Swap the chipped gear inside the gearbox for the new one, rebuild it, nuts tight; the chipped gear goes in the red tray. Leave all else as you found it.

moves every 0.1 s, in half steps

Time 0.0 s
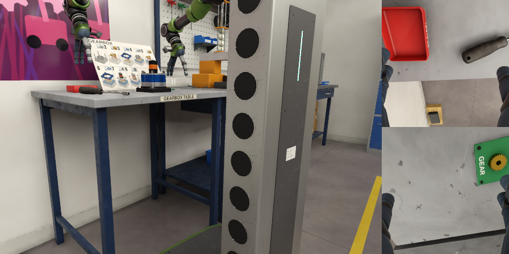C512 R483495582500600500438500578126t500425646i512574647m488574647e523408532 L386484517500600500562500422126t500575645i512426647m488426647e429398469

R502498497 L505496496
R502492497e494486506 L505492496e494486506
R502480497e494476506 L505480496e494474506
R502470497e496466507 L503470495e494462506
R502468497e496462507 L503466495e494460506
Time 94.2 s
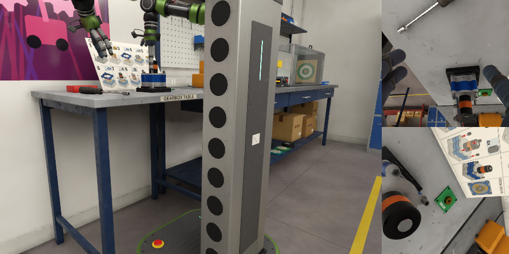C512 R444477559470579554465438570126t500396626i512601629m488601629e537431518 L413478500532593519449500586096t500557646i512444646m488444646e478430430

R417512418509336502500
R438512404508338503500
R463510391508336506500t500500499
R487514383506336505500
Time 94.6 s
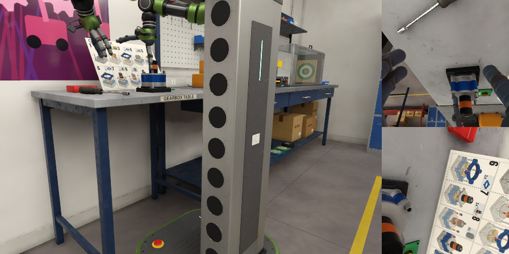C512 R432477543439579511423438517126t500397627i512601629m488601629e536431519 L413478500532593519449500586096t500557646i512444646m488444646e478430430

R514512381505334506500
R536514389504336508500
R561512398500334510500
R580514413498334509500t500495495
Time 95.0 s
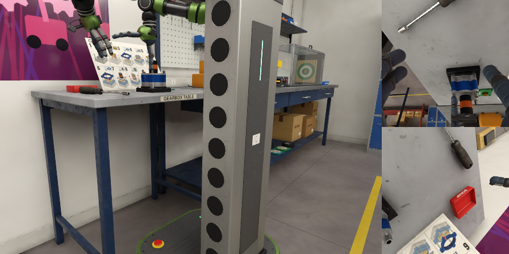C512 R438477523454579460438439451126t500401629i512601629m488601629e536431518 L413478500532593519449500586096t500557646i512444646m488444646e478430430

R598512432495334509500
R613512456494334508500t500493494
R619512481492334507500t500492493
R621514508492334504500t500491492
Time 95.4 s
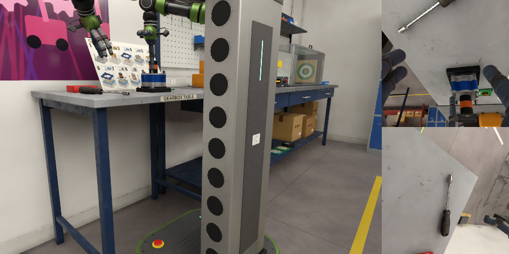C512 R456477515503579439501439421126t500400629i512601629m488601629e538431518 L413478500532593519449500586096t500557646i512444646m488444646e478430430

R617514535492336501500
R606512562490336500500t500491492
R588510579490344497500t500491491
R559498568491384495500
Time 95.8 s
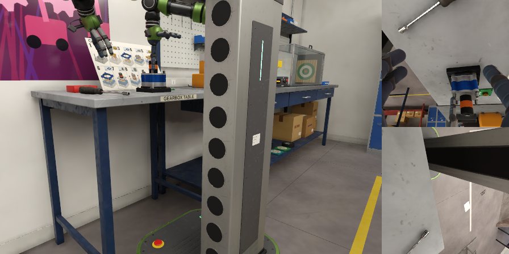C512 R474477524549579463561439450126t500397627i512601629m488601629e540431517 L414478500532593519449500586096t500557646i512444646m488444646e478430430

R528488542
R509486517t500493492
Rt500492492
Rt500497497
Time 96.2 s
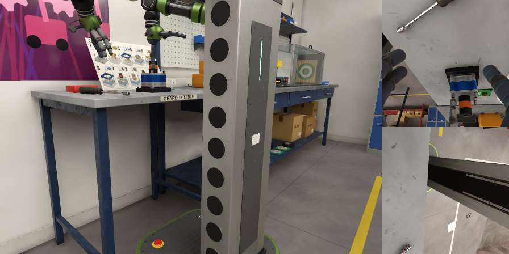C512 R475475528557577471568436464126t500394624i512601629m488601629e540431518 L413478500532593519449500586096t500557646i512444646m488444646e478430430

R504496498t500499499
Rt500503502
Rt500501500
hold
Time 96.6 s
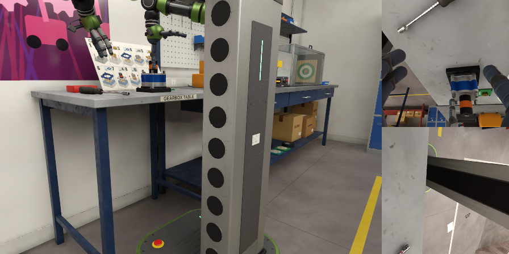C512 R476475528557577470568436464126t500400629i512601629m488601629e539431518 L413478500532593519449500586096t500557646i512444646m488444646e478430430

R498500496500508500500t500497498
R480500470500548500500t500496497
R454500444500598500500
R427500431500636500500
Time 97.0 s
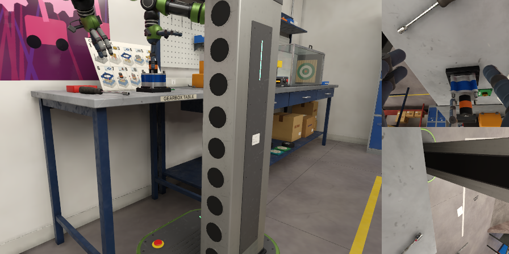C512 R471475522546577455554436445126t500397627i512601629m488601629e539431518 L413478500532593519449500586096t500557646i512444646m488444646e478430430

R405500439500654500500
R391500461500658500500
R386498487499660502500
R386498513500660503500
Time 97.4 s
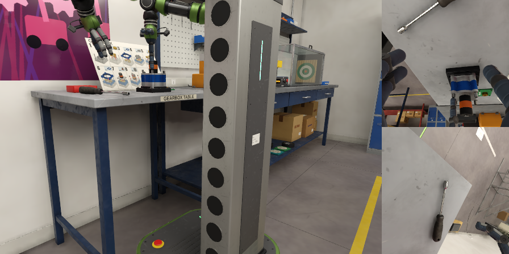C512 R453475516494577436492436424126t500397626i512601629m488601629e538431518 L413478500532593519449500586096t500557646i512444646m488444646e478430430

R392500538502660501500
R402500561500660500500
R418500583500662500500
R438498599502662501500
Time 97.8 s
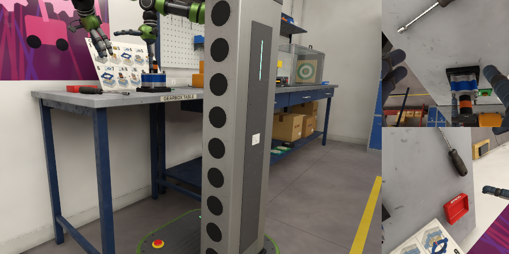C512 R436475526447577465435436459126t500397626i512601629m488601629e537431518 L413478500532593519449500586096t500557646i512444646m488444646e478430430

R464498611502662501500
R491498617502660501500
R516498616502660501500
R541498610502660501500
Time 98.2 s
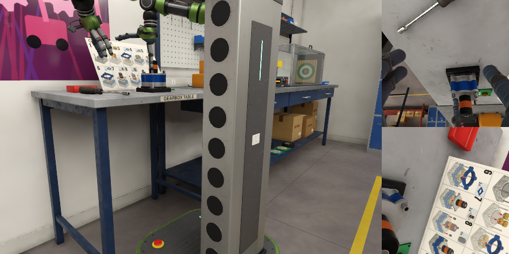C512 R433475546439577520427436525126t500397626i512601629m488601629e537431518 L413478500532593519449500586096t500557646i512444646m488444646e478430430

R565500599500660500500
R585500583500660500500
R602500561500660500500
R612500539501660498500
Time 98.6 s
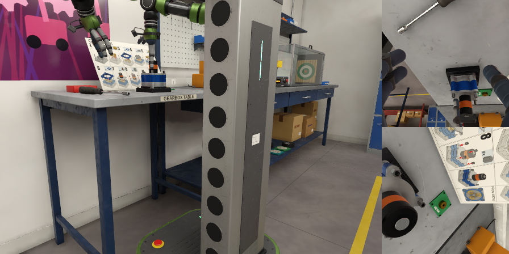C512 R447475561478577560474436572126t500397626i512601629m488601629e538431518 L413478500532593519449500586096t500557646i512444646m488444646e478430430

R619498514501660498500
R619498486501662498500
R615498460501662498500
R601498434501662498500
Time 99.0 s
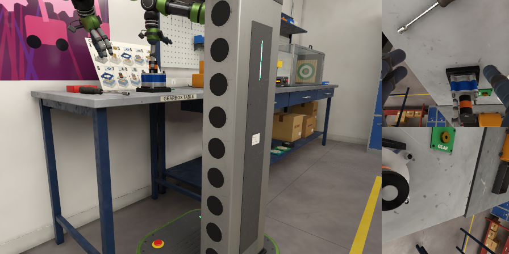C512 R467475559533577555540436566126t500397626i512601629m488601629e539431518 L413478500532593519449500586096t500557646i512444646m488444646e478430430

R586500415500660500500
R566500399500660500500
R542502393500652500500
R520512419500610500500
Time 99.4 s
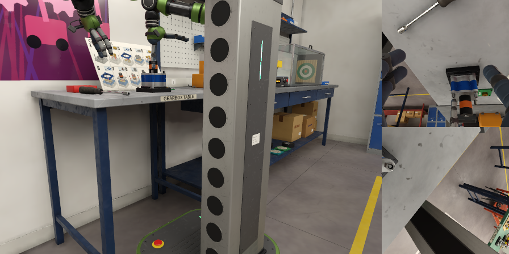C512 R478475542563577510576436511126t500397626i512601629m488601629e539431518 L413478500532593519449500586096t500557646i512444646m488444646e478430430

R506522459498554499500
R498522519498474499500
R490518565498410499500
R470516594501364496500
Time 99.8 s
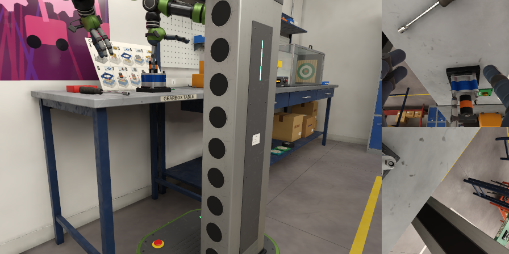C512 R477477545559579517576439521126t500398628i512601629m488601629e540431517 L414478500532593519449500586096t500557646i512444646m488444646e478429430

R446512600503344492500
R423512590505338491500t500498498
R406512572506338492500
R395512548508338493500t500498498
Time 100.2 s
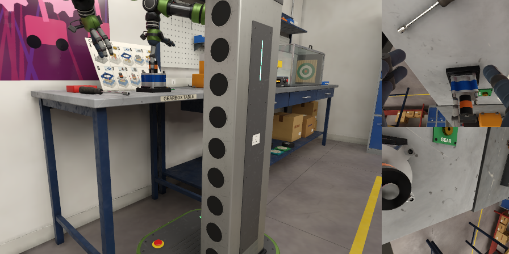C512 R464477560523579556533439572126t500398627i512601629m488601629e540431518 L413478500532593519449500586096t500557646i512444646m488444646e478430430

R387512521509338495500t500498498
R385510495511338496500
R389512470510338497500
R400512446510338500500
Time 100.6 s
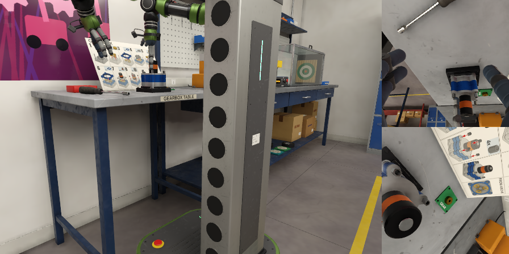C512 R444477559470579554465439571126t500398627i512601629m488601629e537431518 L413478500532593519449500586096t500557646i512444646m488444646e478430430

R416512422509336502500t500497497
R436512403509336505500
R459514390509336505500
R487514383508336506500
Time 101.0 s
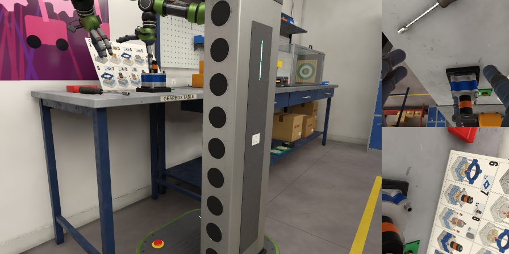C512 R432477543439579511423438517126t500398627i512601629m488601629e536431519 L413478500532593519449500586096t500557646i512444646m488444646e478430430

R511514385505336506500
R540512389503334510500t500496496
R563514399501334508500t500495496
R583514415498334509500
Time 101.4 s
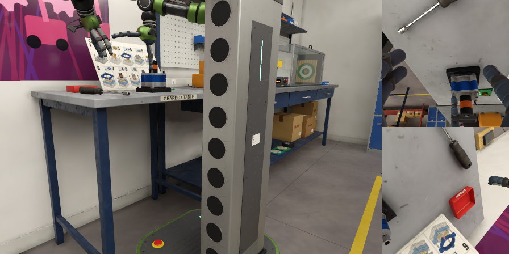C512 R437477523453579459438438451126t500398628i512601629m488601629e536431518 L413478500532593519449500586096t500557646i512444646m488444646e478430430

R601514434497334508500t500495495
R615514460494334508500t500494494
R621514485492334507500
R623514512491334505500t500493493
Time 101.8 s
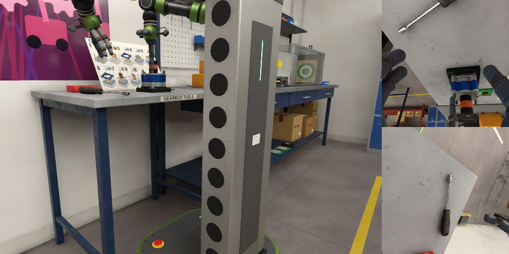C512 R456477515502579438500438421126t500400629i512601629m488601629e538431518 L413478499532593519449500586096t500557646i512444646m488444646e478430430

R619514536490334503500t500492492
R609514562490334500500t500491491
R591512578491342498500
R557500567491386495500t500490490
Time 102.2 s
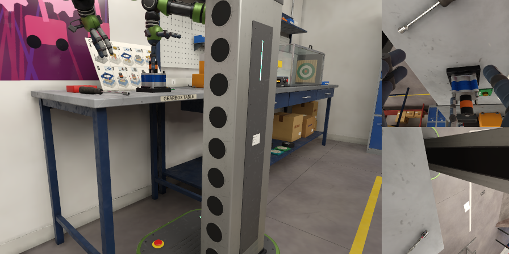C512 R474477524549579463562439450126t500398627i512601629m488601629e540431517 L414478500532593519449500586096t500557646i512444646m488444646e478430430

R530488543492434494500
R508486519
R501488508
Rt500504504
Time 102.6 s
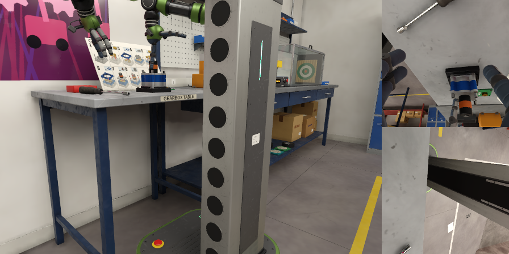C512 R476475528557577471568436464126t500390620i512601629m488601629e539431518 L413478500532593519449500586096t500557646i512444646m488444646e478430430

Rt500507506
Rt500506506
hold
hold
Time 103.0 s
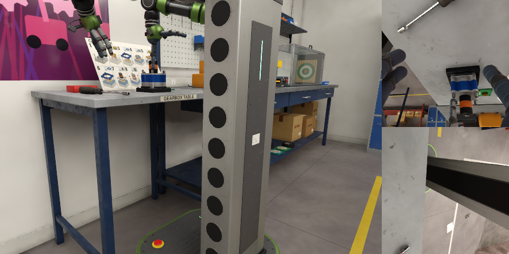C512 R476475528557576471568435465126t500397627i512601629m488601629e539431518 L413478500532593519449500586096t500557646i512444646m488444646e478430430

R489500484499526502500
R478500470499550502500
R469500458500570500500
R460498454500582500500
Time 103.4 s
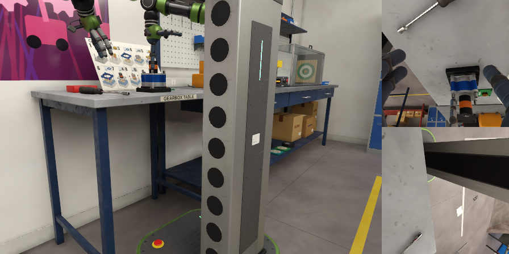C512 R472475523548576456556435448126t500397627i512601629m488601629e539431518 L413478500532593519449500586096t500557646i512444646m488444646e478430430

R444498449500604500500
R420498453500628500500
R400500466500648500500
R387500489500658500500
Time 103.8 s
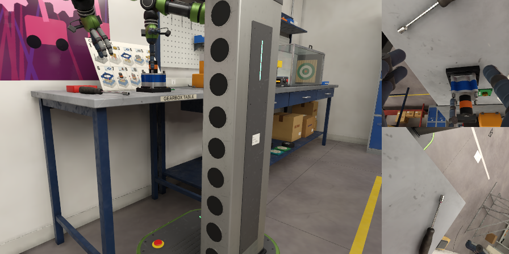C512 R458475516508576436509436424126t500397627i512601629m488601629e539431518 L413478500532593519449500586096t500557646i512444646m488444646e478430430

R385500512500660500500
R389500538500660500500
R402500561502660501500
R419500582502660501500
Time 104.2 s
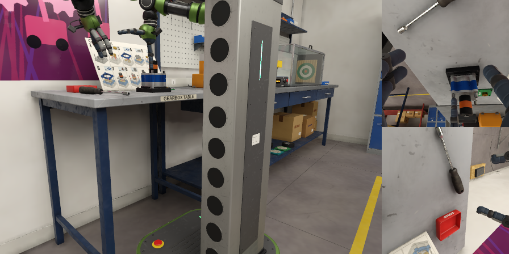C512 R439475522456577454446436445126t500397627i512601629m488601629e538431518 L413478500532593519449500586096t500557646i512444646m488444646e478430430

R441498599502660501500
R463498610502660501500
R489498618502662501500
R515500618500662500500
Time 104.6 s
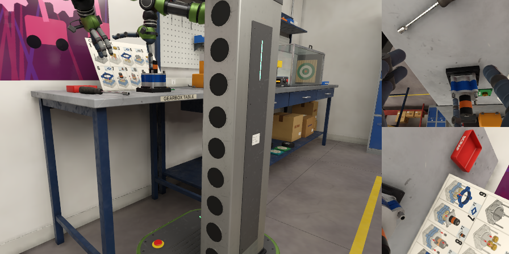C512 R432475541436577506423436508126t500397627i512601629m488601629e537431518 L413478500532593519449500586096t500557646i512444646m488444646e478430430

R541500610500660500500
R565500599500660500500
R586498582502660501500
R602498561503660500500
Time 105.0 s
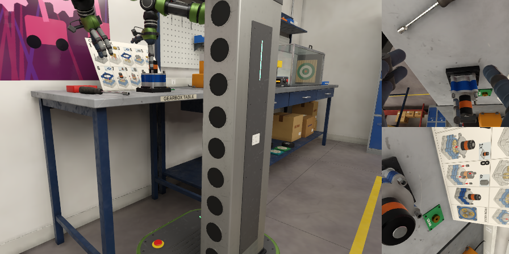C512 R443475558465577553458436565126t500397627i512601629m488601629e538431518 L413478500532593519449500586096t500557646i512444646m488444646e478430430

R615498538501660498500
R620498512501660498500
R621500485500662500500
R615500460500662500500
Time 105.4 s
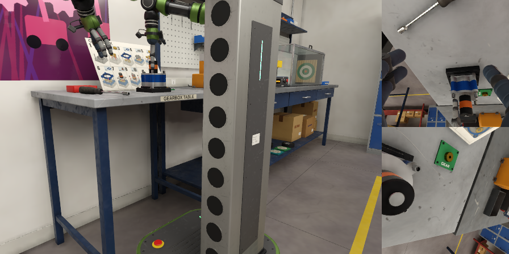C512 R463475561520577561524436573126t500397627i512601629m488601629e539431518 L413478500532593519449500586096t500557646i512444646m488444646e478430430

R602500437500660500500
R585500417500660500500
R563498399500660497500
R541502395498652499500
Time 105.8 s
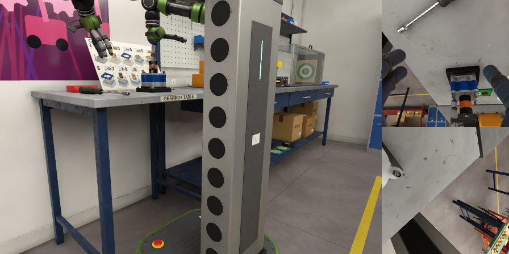C512 R477475547560577522572436526126t500397627i512601629m488601629e540431518 L413478500532593519449500586096t500557646i512444646m488444646e478430430

R520512419498612499500
R506524459500554500500
R499522517500474500500
R490518565501408498500
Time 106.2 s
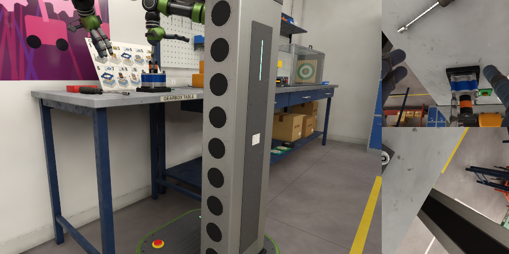C512 R478477541562579506578438507126t500399628i512601629m488601629e540431517 L413478500532593519449500586096t500557646i512444646m488444646e478429430

R472516595501364496500
R448514599502346491500t500498498
R424512588505340491500
R406512572506338492500t500498497
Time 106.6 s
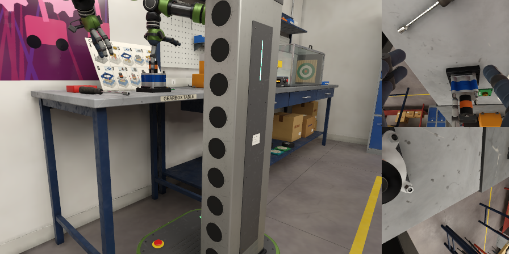C512 R469477557535579549549439563126t500398627i512601629m488601629e540431517 L413478500532593519449500586096t500557646i512444646m488444646e478430430

R392512548508336493500
R384512522509336495500t500498498
R386512497511338496500
R389512470512338497500t500495496
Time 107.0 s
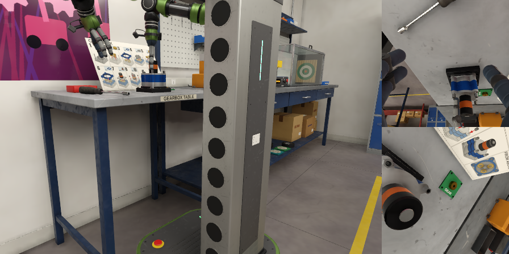C512 R449477561482579558481439577126t500398628i512601629m488601629e538431518 L413478500532593519449500586096t500557646i512444646m488444646e478430430

R399512444511338499500
R416512419512338501500t500496496
R438512401509336505500t500497497
R463512388508336506500
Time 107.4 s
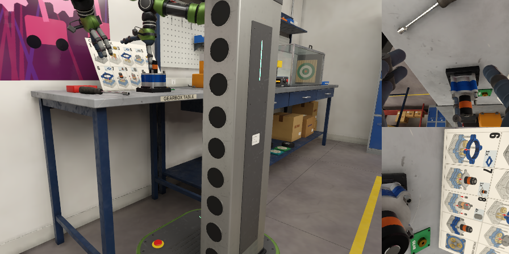C512 R433477548443578524429438534126t500397626i512601629m488601629e536431519 L413478500532593519449500586096t500557646i512444646m488444646e478430430

R488512385505336506500
R515514383505336506500
R541514388504336508500
R566514399501334508500
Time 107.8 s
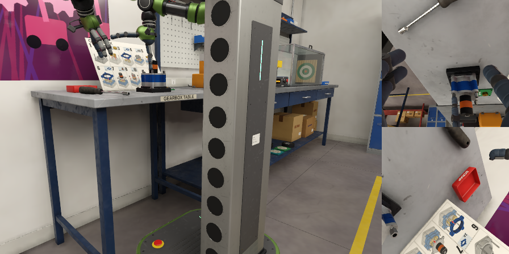C512 R434477527445578471429438466126t500397627i512601629m488601629e536431518 L413478499532593519449500586096t500557646i512444646m488444646e478430430

R586514415499334507500t500497497
R603514436497334508500
R614516457497334508500
R621514485492334507500t500495495
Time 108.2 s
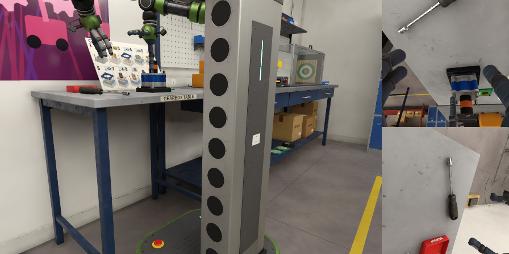C512 R451477515488579440482439423126t500400629i512601629m488601629e537431518 L413478500532593519449500586096t500557646i512444646m488444646e478430430

R622514509492334504500t500494494
R619514536490334503500t500493493
R607514561490334500500
R590510577490342497500t500491492
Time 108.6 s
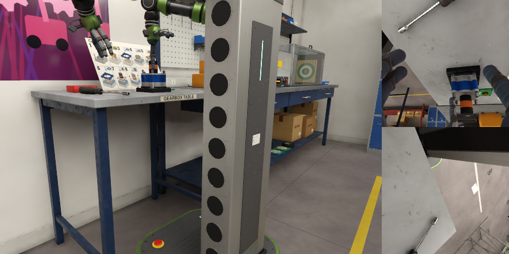C512 R470477521540579454550439439126t500401630i512601629m488601629e540431517 L414478500532593519449500586096t500557646i512444646m488444646e478430430

R560500567491384495500t500490491
R531490542t500489490
R511486519
hold
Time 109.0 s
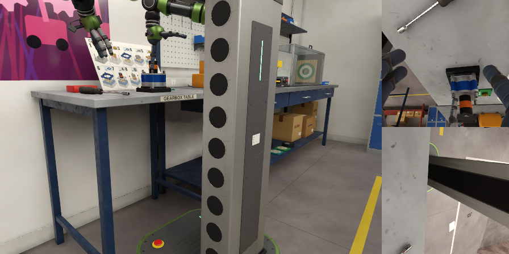C512 R476475528556577470568437463126t500391621i512601629m488601629e540431517 L413478500532593519449500586096t500557646i512444646m488444646e478430430

Rt500503502
R503498500498498499500t500506506
hold
hold
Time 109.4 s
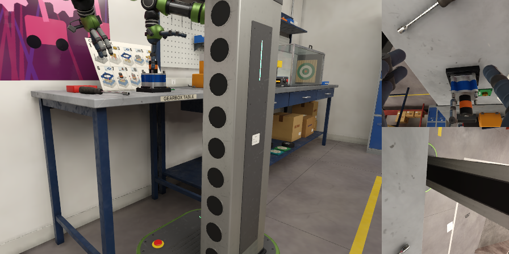C512 R476475528557577470568436465126t500396626i512601629m488601629e539431518 L413478500532593519449500586096t500557646i512444646m488444646e478430430

hold
R480498467500550500500
R454498442500600500500
R425496427500642500500
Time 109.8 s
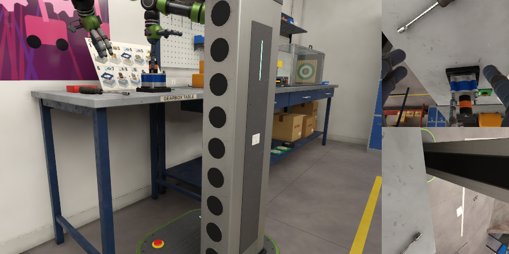C512 R471475522545576454554436446126t500396626i512601629m488601629e539431518 L413478500532593519449500586096t500557646i512444646m488444646e478430430

R407498438500654500500
R392498459500658500500
R384500486500660500500
R383500513500662500500
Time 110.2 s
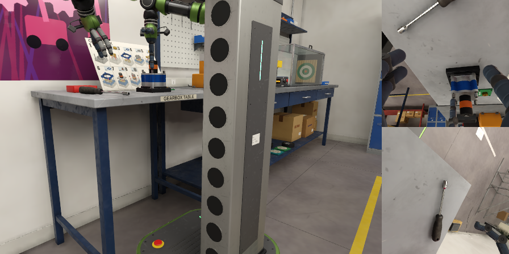C512 R453475515494577436492436424126t500396626i512601629m488601629e538431518 L413478500532593519449500586096t500557646i512444646m488444646e478430430

R390500541500662500500
R404500562500660500500
R421500583502660501500
R441500599502660501500
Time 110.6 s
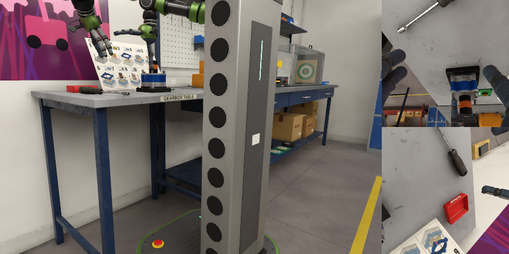C512 R436475526447577465435436459126t500396626i512601629m488601629e538431518 L413478500532593519449500586096t500557646i512444646m488444646e478430430

R463498610502660501500
R489498615502660501500
R515498615502660501500
R541498610502660501500
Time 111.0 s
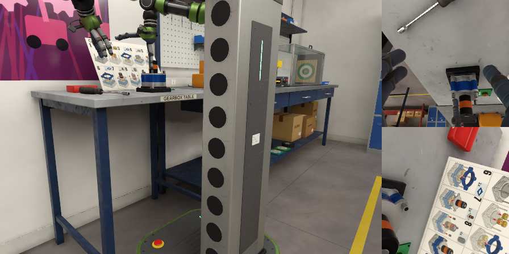C512 R433475546439577520427436524126t500396626i512601629m488601629e537431518 L413478500532593519449500586096t500557646i512444646m488444646e478430430

R564500600500660500500
R587500583500662500500
R603500562500662500500
R613498537501660498500
